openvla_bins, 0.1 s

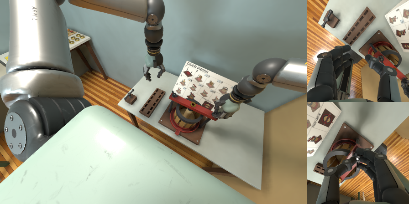R 361 62 575, 0 53 85, 16 84 -53, 5, tips 0 -12 142, 23 5 146, 0 11 144, -23 6 146. L 4 -154 602, 1 53 85, 100 -9 5, 36, tips 0 28 145, 23 -26 147, 0 -26 146, -23 -25 146. Base. Camera 801, 0 -53 -85

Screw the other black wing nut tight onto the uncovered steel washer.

128 128 128 128 143 155 0 128 128 128 128 128 128 128 128 128 128 128 128 128 128 128 128 128 128 73 128 128 128 128 128 128 128 128 128 128 128 128 128 128 128
